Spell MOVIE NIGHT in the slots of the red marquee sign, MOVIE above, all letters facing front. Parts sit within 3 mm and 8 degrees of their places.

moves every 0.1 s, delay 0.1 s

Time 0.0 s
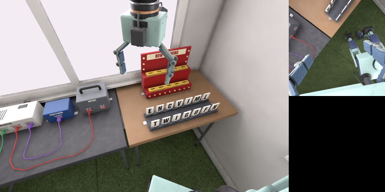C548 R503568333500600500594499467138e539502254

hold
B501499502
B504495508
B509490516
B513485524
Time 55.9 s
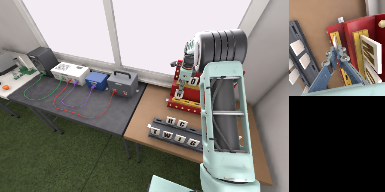C548 R561647397500600500533500594004e544539320

R500503500
R499505499
R499506500
R499505500
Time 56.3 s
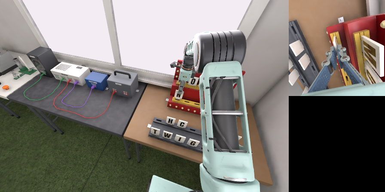C548 R561649397500600500533500594004e544540320

R500505500
R500505500
R500506500
R500506500
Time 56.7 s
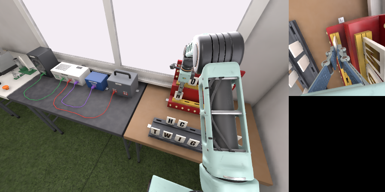C548 R561651397500600500533500594004e544541321

R500506500
R500505500
R500504500
hold
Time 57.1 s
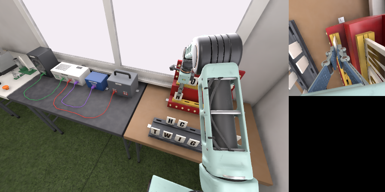C548 R561653397500600500533500594004e545542322

hold
R500502500500500500514
hold
hold
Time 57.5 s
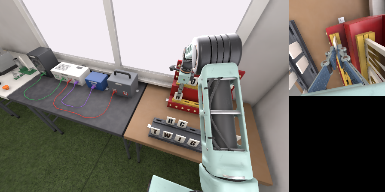C548 R561654397500600500533500594011e544542322

hold
R500498500
R500491500
R500482499
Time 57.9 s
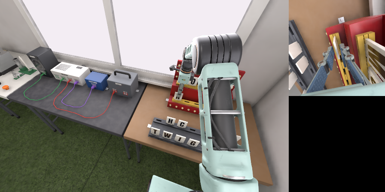C548 R561653397500600500533500594020e544542322

R500473494
R499469485
R497478468
R495491455e493468470
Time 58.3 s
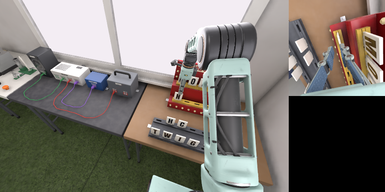C548 R561642392500600501533499594020e544535316

R494499450e493470469
R495503448e496473470
R495507447e498477471
R495509448e499481473
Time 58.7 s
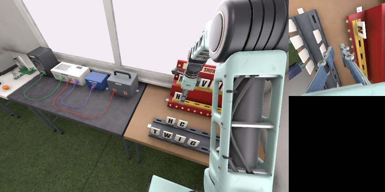C548 R558642370500600501533499594020e542521302

R494511449e499484475
R495513450e499486478
R495516450
R495517453
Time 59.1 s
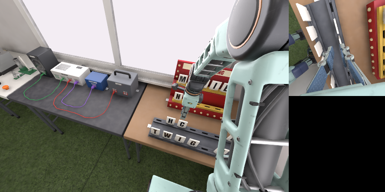C548 R555647347500600501533499594020e541513291

R495519459
R497521466
R498519478
R499515489
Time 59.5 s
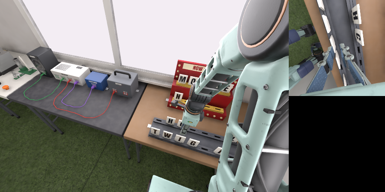C548 R553656330500600501533499594020e542511286

R500508497
hold
R500500500
hold
R500501500
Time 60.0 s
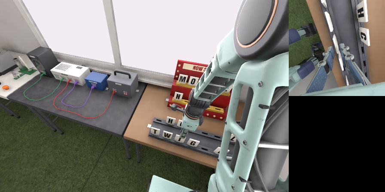C548 R553659329500600500533500594020e542512289

R500505499
R500510499
R500514500
R499516500
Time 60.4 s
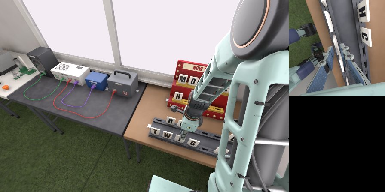C548 R553662328500600500533500594020e543513291

R500513500
R500509500
R500505500
hold
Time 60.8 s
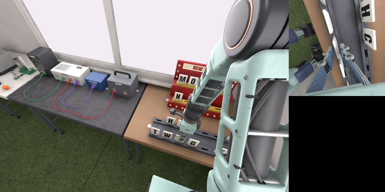C548 R553667328500600500533500594020e544516296

hold
R500499500500500500480
hold
hold
hold
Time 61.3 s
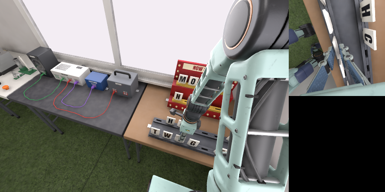C548 R553667328500600500533500594012e544516296

hold
hold
R500498500
R500491500
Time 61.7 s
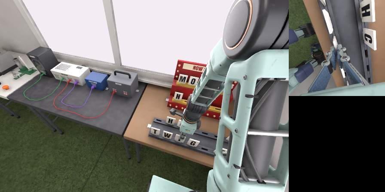C548 R553667328500600500533500594004e544516296

R500482500
R500470502
R502461506
R506456516
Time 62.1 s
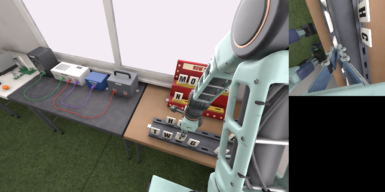C548 R553659329500600500533500594004e543512289

R510459527
R514468538e499501502
R517478546
R518488550
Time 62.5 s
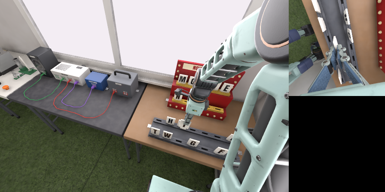C547 R557642340500600500533500594004e542508282

R519494552
R519500552
R519504552
R519507551
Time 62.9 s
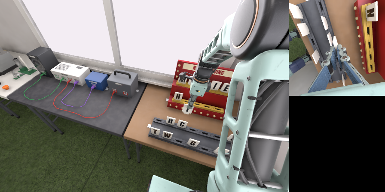C548 R566638362500600499533501594004e545516296

R518510550e507531536
R516513545e507532533
R513515537e508530527
R509514526e506523519
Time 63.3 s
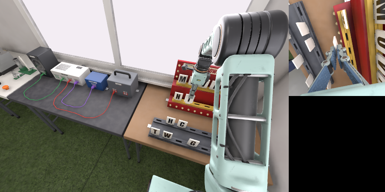C548 R574642383500600499533501594004e549530312

R505511516
R503506507
R501502502
hold
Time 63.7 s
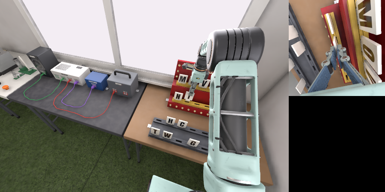C548 R577647392500600500533500594004e551538318

hold
hold
R500503500
R500505500
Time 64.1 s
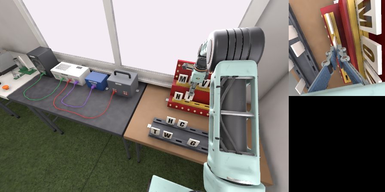C548 R577647392500600500533500594004e551538318

R500506501
R500505501
R500505500
R500505500
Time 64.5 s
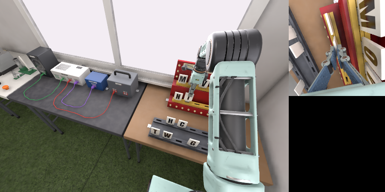C548 R577650392500600500533500594004e551539319

R500506500
R500506500
R500506500
R500506500
